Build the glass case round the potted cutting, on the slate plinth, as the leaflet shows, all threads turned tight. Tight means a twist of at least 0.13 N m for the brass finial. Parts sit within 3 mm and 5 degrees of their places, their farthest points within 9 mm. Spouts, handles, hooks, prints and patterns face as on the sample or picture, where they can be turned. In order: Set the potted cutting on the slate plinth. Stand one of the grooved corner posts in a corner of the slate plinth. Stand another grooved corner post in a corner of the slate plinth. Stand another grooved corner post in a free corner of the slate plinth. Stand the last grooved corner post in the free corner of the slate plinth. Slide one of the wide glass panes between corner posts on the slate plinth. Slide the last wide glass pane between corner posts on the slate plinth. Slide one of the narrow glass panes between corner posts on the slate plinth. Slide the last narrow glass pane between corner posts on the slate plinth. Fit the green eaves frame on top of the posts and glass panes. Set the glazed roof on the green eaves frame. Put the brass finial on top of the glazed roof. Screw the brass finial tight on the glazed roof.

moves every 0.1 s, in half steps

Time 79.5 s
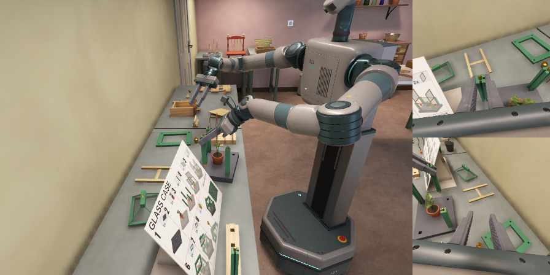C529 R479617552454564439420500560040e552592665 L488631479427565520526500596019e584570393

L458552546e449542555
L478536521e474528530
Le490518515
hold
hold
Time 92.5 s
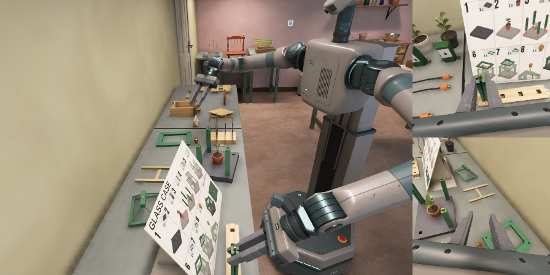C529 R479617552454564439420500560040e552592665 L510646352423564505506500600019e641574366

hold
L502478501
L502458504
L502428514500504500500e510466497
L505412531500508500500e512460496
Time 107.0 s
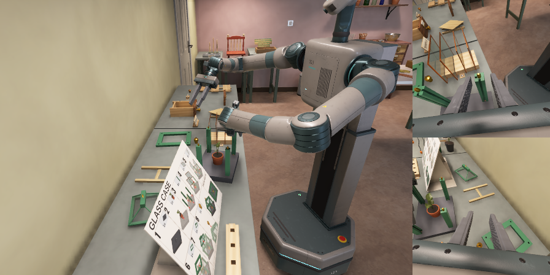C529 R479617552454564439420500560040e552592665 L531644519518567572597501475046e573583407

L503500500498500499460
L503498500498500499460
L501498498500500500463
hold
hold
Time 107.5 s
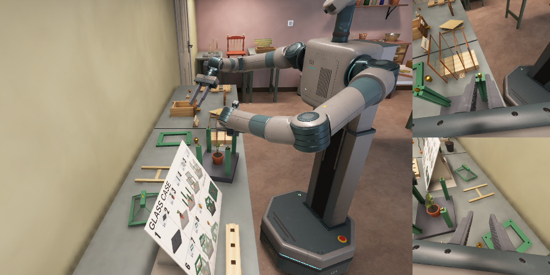C529 R479617552454564439420500560040e552592665 L531644519518567572597501475019e573583407

hold
L502496497501500498500
L501496496504500498500
L501494496506500499500
L501492496507498497500
L501486496
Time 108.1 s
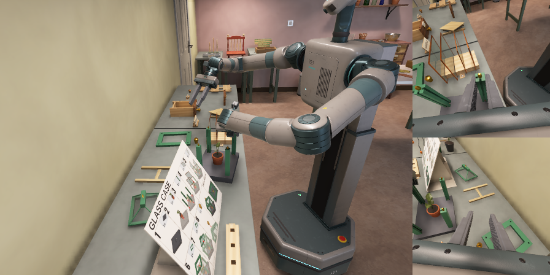C529 R479617552454564439420500560040e552592665 L530644518519565574597500475019e574584406

L502478497
L504470498503500500500
L503468500
L503474500
hold
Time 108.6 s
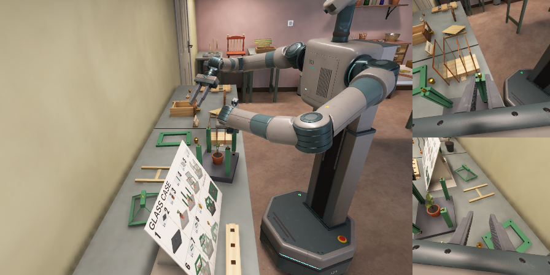C529 R479617552454564439420500560040e552592665 L530639518519564575597500475019e574583405

hold
hold
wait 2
L502500494503500500500
L501502491506502499500
L501508491508502499500
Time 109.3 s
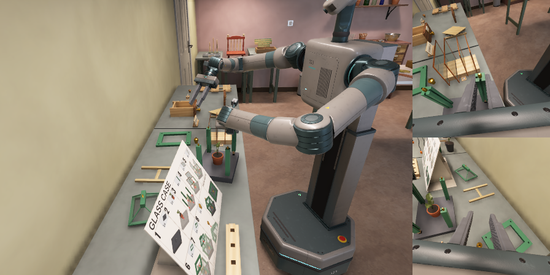C529 R479617552454564439420500560040e552592665 L530639517519562576597500475019e575584405

L502512494
L502516497503500500500
L503516500
L503518500
L503516500
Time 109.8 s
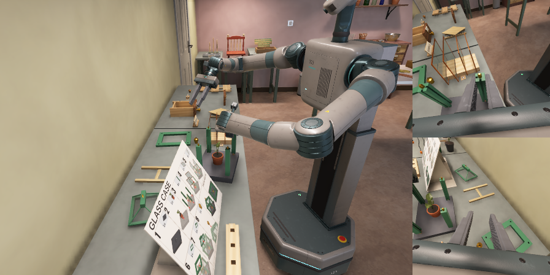C529 R479617552454564439420500560040e552592665 L530642517520561577597500475019e576587405

L503514500
hold
hold
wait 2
L504508501
L504512501e497502505
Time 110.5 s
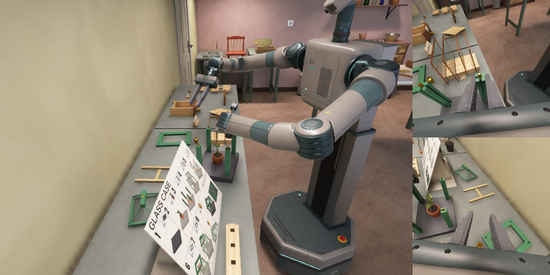C529 R479617552454564439420500560040e552592665 L530643517520561577597500475019e576588405

L504520501
L504528501
L504534501
L504532501
hold
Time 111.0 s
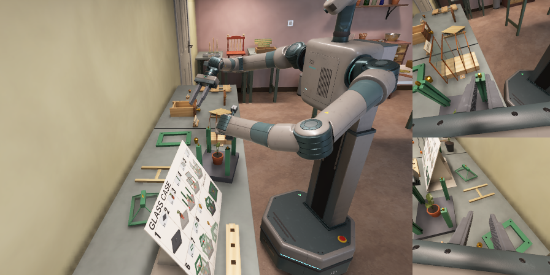C529 R479617552454564439420500560040e552592665 L530645517520561577597500475019e575588406

L504520501
L504514501
L504506501
L504498501
L504494501
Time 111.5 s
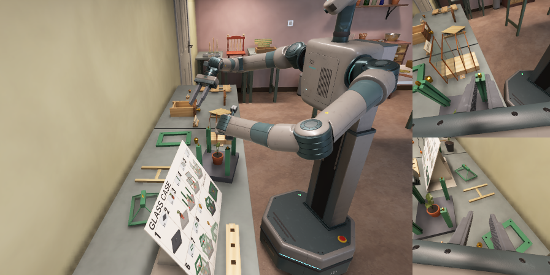C529 R479617552454564439420500560040e552592665 L530645517520561577597500475019e575588406

hold
hold
hold
hold
hold
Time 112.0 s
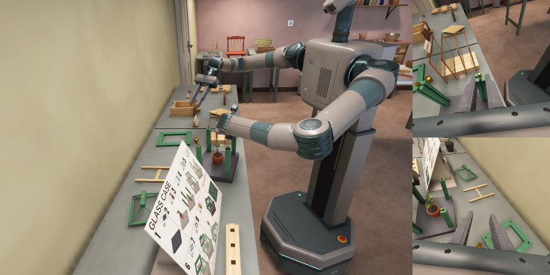C529 R479617552454564439420500560040e552592665 L530645517520561577597500475019e575588406

L503494500501500498521
hold
L504498498
hold
hold
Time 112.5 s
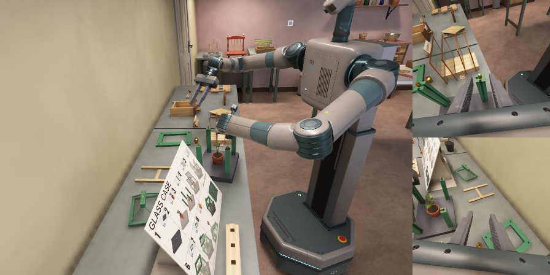C529 R479617552454564439420500560040e552592665 L530645517520561577597500475040e575588406

hold
hold
R510498503500494500500 L503478500
R520502507501488498500 L503454500
R532506513503478500500 L501420498
R545508520504468498488 L503400495499498502500e496438488
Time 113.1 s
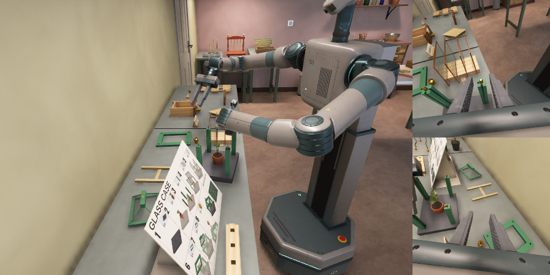C529 R482618553459565436416500554040e554591666 L530637517520561577597500475040e575585405

R554514524504462498500 L504392481499490502500e511428471
R561520528504458498500 L506402460499480502500
R562530529504456498500 L509426433497468500500
R562538529506454499500 L510450409497458500500
R556548528506456499500 L511470395494452501500
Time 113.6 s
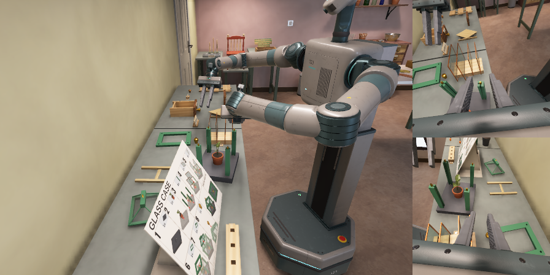C529 R494624559480568429404500526028e560587672 L531621506505563578600501493040e583571394

R548558526506458499500 L509482386494450501500
R534558521504466498500 L510490382493450500500e606458423
R523554516503476500500 L509494379494450498500e612458428
R511536508503486500500e496514495 L510496375494450498500e611460436
L510498372494450498500e615466442
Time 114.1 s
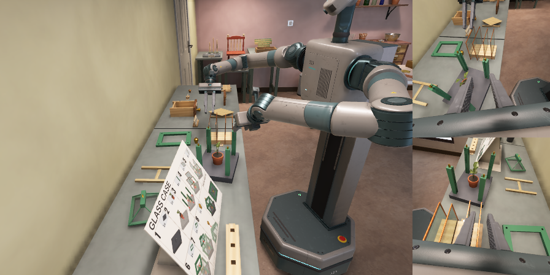C529 R499634563495569428400500507028e562590673 L532619482478566572596501529040e606562377

L511496370496450499500e613472450
L511500370497450498500e610476458
L512504372497450498500
L511506378497452498500
L510506396497460498500
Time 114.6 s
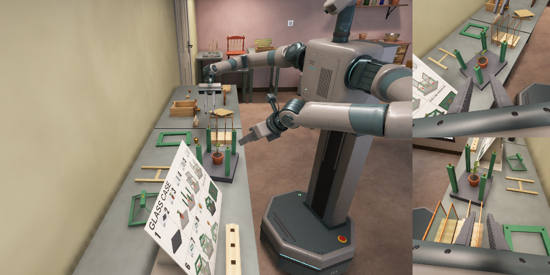C529 R499635563495570428400500507028e561589673 L534620456456568558580500560040e630557368

L507506421498468499500
L506504453
hold
hold
hold
hold
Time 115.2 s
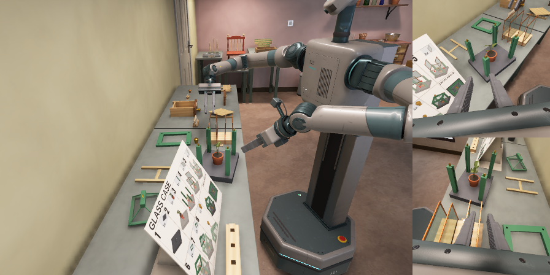C529 R499634563495570428400500507028e561589673 L535621448450569553573500568040e638558366

hold
L502498501
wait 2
R504512498500500503500 L502498501
R505528496499500504500
R505550493498500506500
R503560495
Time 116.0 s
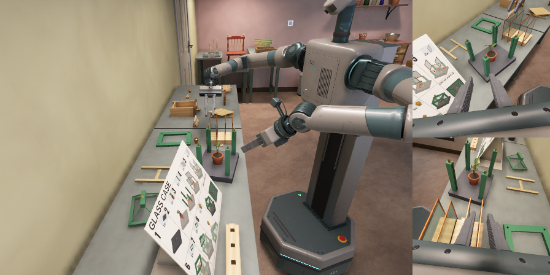C529 R499640562494569428400498507028e562590673 L535621448450569553573500568040e638558366

R502560497499500504500
R501552498
R501540498
R500530500
R502520501
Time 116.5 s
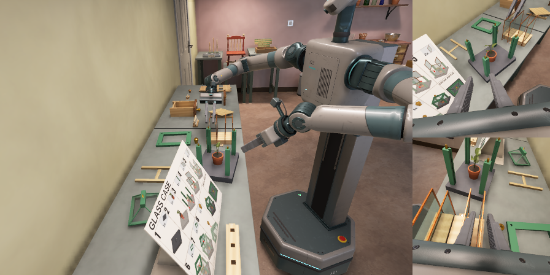C529 R499649562493569428400497506028e563595672 L534621448450569553573500568040e638558366

hold
hold
R502498501500500500472
hold
hold
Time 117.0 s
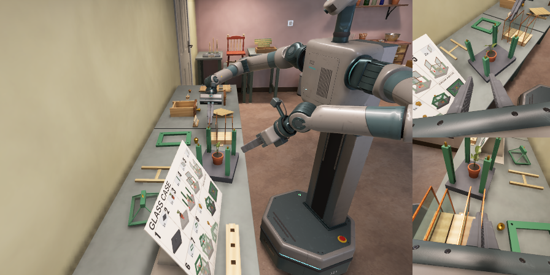C529 R499650562493569428400497507002e563595672 L534621448450569553573500568040e638558366

hold
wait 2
R503478500
R501456498
R501424496
R498404489
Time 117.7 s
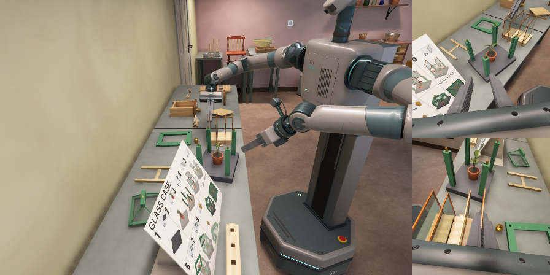C529 R499645562493569428400497507002e562593672 L534621448450569553573500568040e638558366

R492386470500502500500
R485378448500504500500
R474382423500508500500
R468392404498510499500
R464404391498514499500
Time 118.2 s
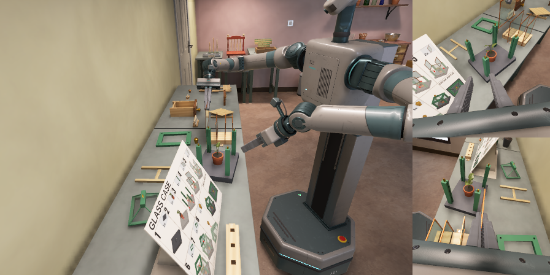C529 R496625553491570429400497509002e553592665 L534621448450569553573500568040e638558366

R464412381498516499500
R467416376498516499500
R474422371498516499500
R481432367498516499500
R493444365498514499500
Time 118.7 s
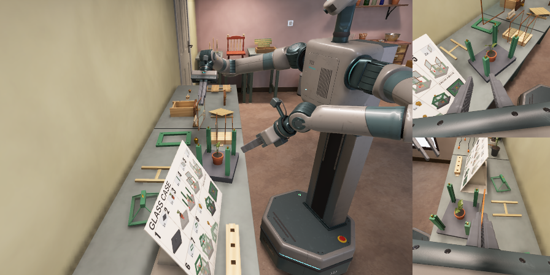C529 R488606526484569430402499521002e534592644 L534621448450569553573500568040e638558366

R507468363498510499500e432494381
R515488368
R520510392
R521522422
R516518457
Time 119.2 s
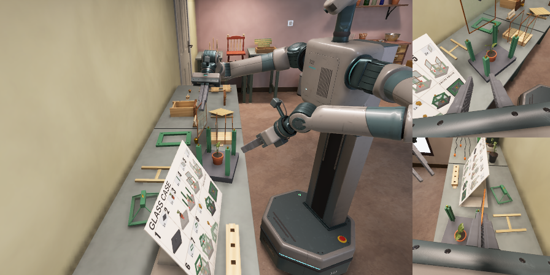C529 R490604502482569430403500525002e523593623 L534621448450569553573500568040e638557366

L502498504
hold
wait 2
R502498501
hold
hold
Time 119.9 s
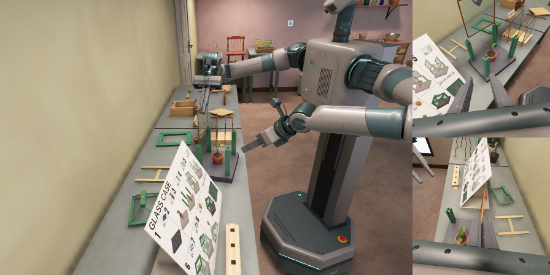C529 R491606499482569430403500525002e523594621 L534621448450569553573500568040e638558366

R502498504
hold
hold
R500508503
R499518502498502499500
R499526502
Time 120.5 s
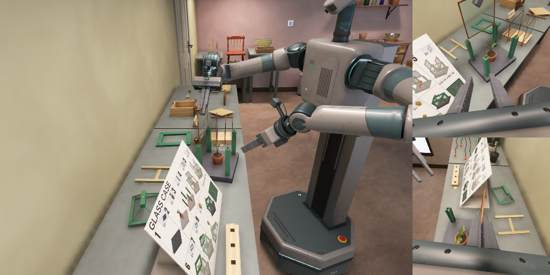C529 R491608499482569430403500525002e523595621 L535621448450569553573500568040e638558366

R499524502
R502520501
R503518502
R503512502
hold
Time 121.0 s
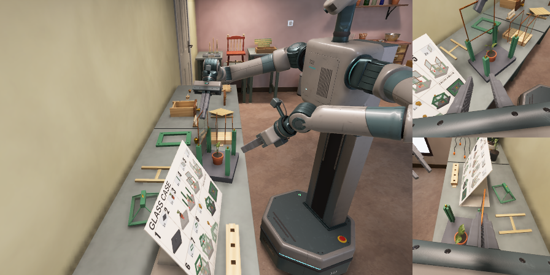C529 R491612499481569430403500526002e524598622 L534621448450569553573500568040e638558366

hold
hold
R502516501
R502536501
R502562501
R503578502
